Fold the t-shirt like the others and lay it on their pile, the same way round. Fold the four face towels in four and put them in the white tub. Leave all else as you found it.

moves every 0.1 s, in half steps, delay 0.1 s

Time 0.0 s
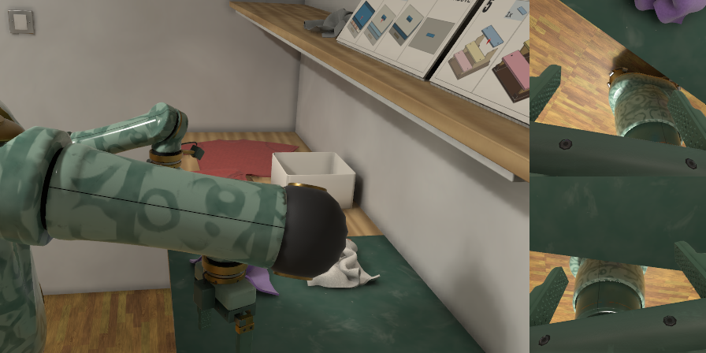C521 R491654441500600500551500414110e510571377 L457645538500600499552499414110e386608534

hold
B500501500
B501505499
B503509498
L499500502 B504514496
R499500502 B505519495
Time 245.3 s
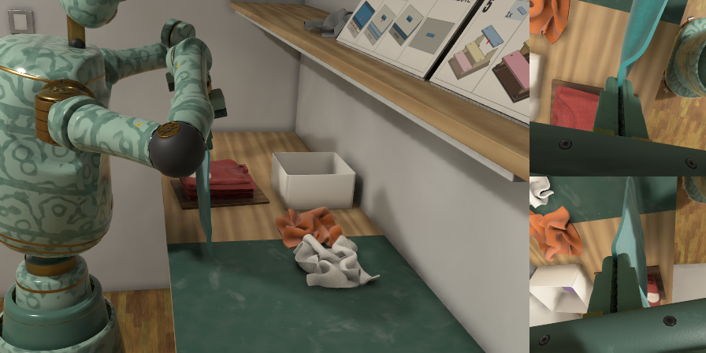C521 R477610563516594530403521486003e469584478 L466609623525594477404521481002e440579704

R515508498499500504500 L515510505499498504500
R525512499500500508500 L525514508498500508500
R534516500500500508500 L531518509498500508500
R539520503498500508500 L537522509500500508500
R540520506498500508500 L541522508500500508500
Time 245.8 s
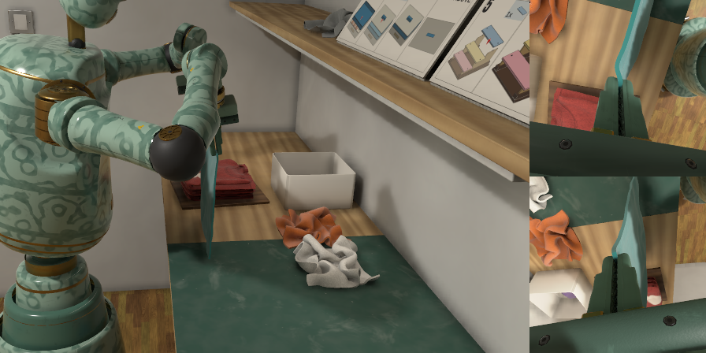C521 R484613563510595529402515485003e470586479 L473613625519595476403515481002e441584704

R542522506498500508500 L543522509498500508500
R544522507498498506500 L541524508498502506500
R544522507499498504500 L541524508501502504500
R543522504499500504500 L541524508501500504500
R540524506499500504500 L541524508499500504500
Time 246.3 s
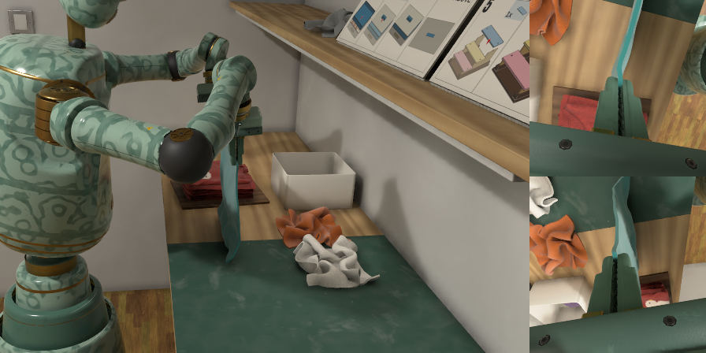C521 R496620565503596528402508484003e472588483 L485620627513596475402509482002e444589701

R540526506 L539528508499500504500e511530484
R539528508500500500500 L538530507
R538530505500500500500 L538532507
R538532505 L538532507
R536534507 L538532507
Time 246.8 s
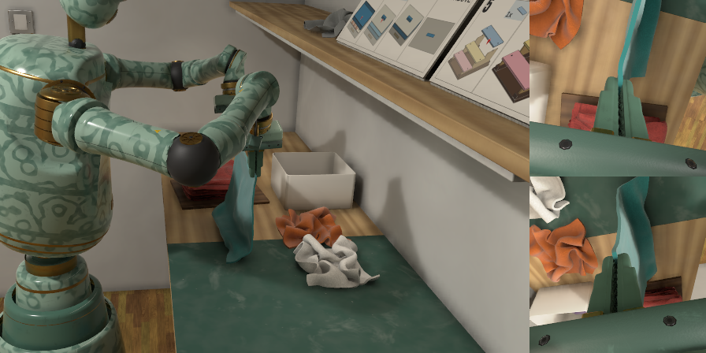C521 R506628567502596528402507483003e475592488 L495628629511596474402507482002e446597697

R536534507 L536534507
R534536504 L534536506
R532536503501500498500 L532536505501500498500
R532536505501502496500e502526513 L531538507501498496500
R532536505502502494500 L531538507502498494500
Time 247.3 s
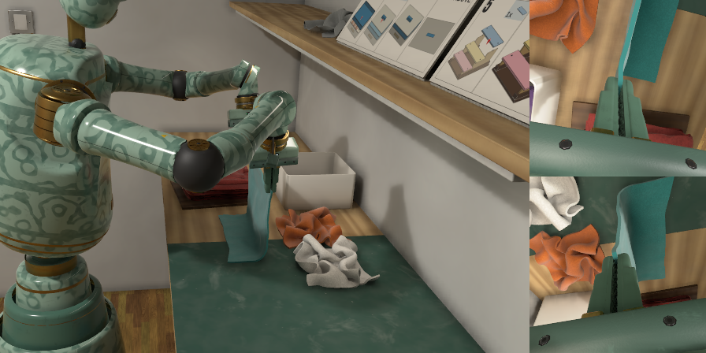C521 R516638568503596528402508484003e477597492 L505638631512596474402508482002e447603694

R530538505500502492500 L530538505502498492500
R528538504500502492500 L528538504502498492500
R524536505502502494500 L524534505502498494500
R518530503501502496500 L518528503501498496500
R514520502499502496500 L513520504501498496500
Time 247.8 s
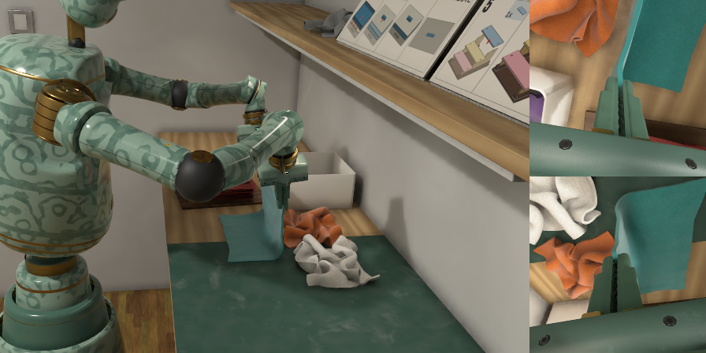C521 R523648570508595529402512485003e477602494 L512648632517596476403512481002e447609691

R506510500 L506512502
R500502500501500498500
hold
hold
hold
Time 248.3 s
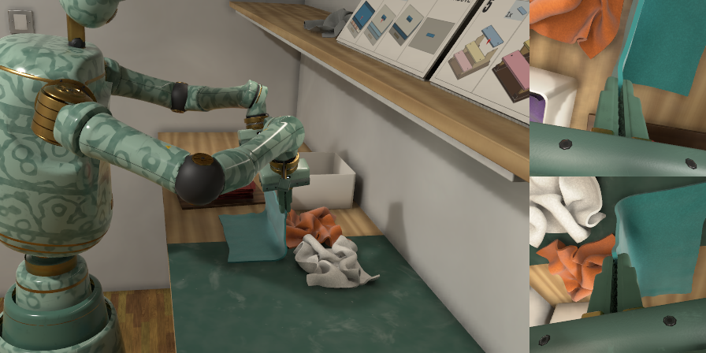C521 R524650570509595529402514485003e477603495 L513650632518595476403513481002e447610690

R500498500
hold
R498498499
R492500498499500498500 L494500500501500498500
R484504497497502495500 L486504498502498494500
R476508497498502493500 L476508497504498493500
R470512495497502491500 L470512497507498492500
R466516494497502489500 L468516497507498492500
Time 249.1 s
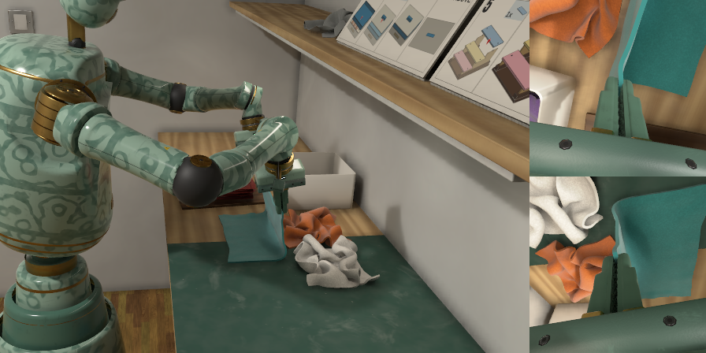C521 R520651569513595528403518486003e475604492 L509651631522595478404518480002e444612693

R464518493497502489500 L468516497507498490500
R464518493495502488500 L466518494507498490500
R466520494495502488500 L468520495507496490500
R466522496495502488500 L470524497509496492500
R468524497495502490500 L471524498509498492500
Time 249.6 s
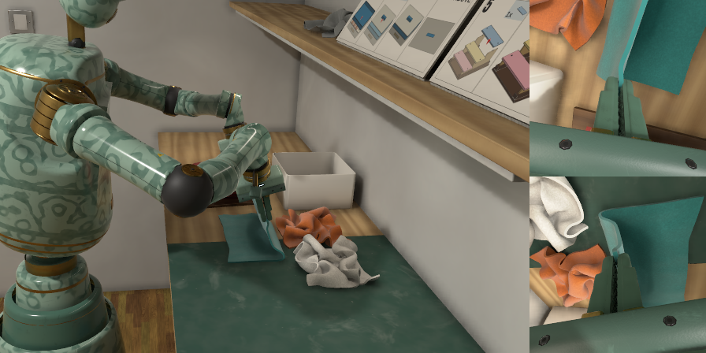C521 R511656568524594524405528487003e471607487 L501656630531594485406528479002e440616696

R468524495494502492500 L471524498509500492500
R468526495494502492500 L472528496508498494500
R470530495494502492500 L474530496508498494500
R472530496494502492500 L474530496509498492500
R474530496496502493500 L475530499509498492500
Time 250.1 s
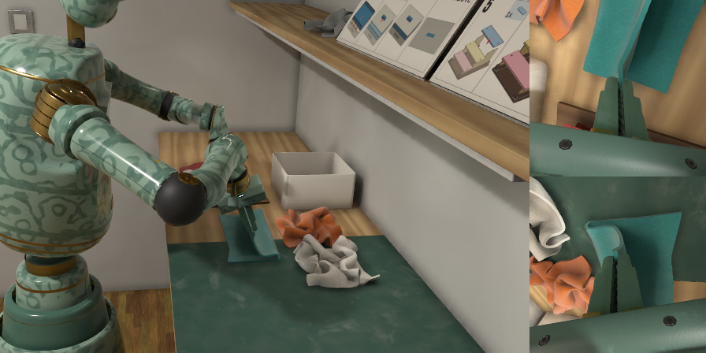C521 R503664567532593519407535487003e469610485 L494664629537593492408535480002e437621696

R476532497496500493500 L478532497508500494500
R478534496496500493500e505494504 L480532498507500496500
R478534497495500494500e522462509 L480534498507498496500
R480532498495500494500e534440519 L484534499506500495500
R482530497495502496500e539432529 L485530500506500495500
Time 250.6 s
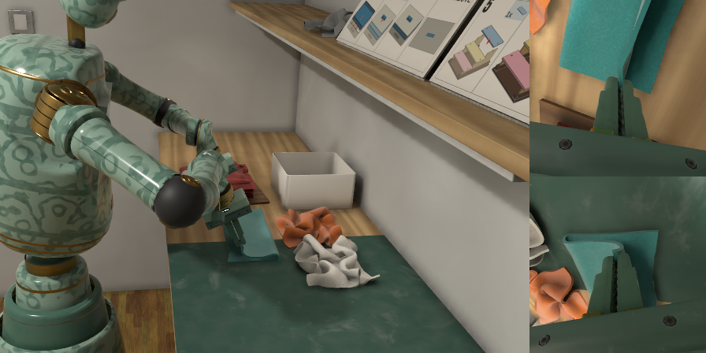C521 R497673566538591516410540486003e472606487 L488673628541591498410540482002e434626695

R487526496497502497500e536436534 L487524500
R491518495e528446531 L490520499503500497500
R495508496498500499500e517466520 L496512501502500499500
R497502497e506488508
Re501498502 L500498500
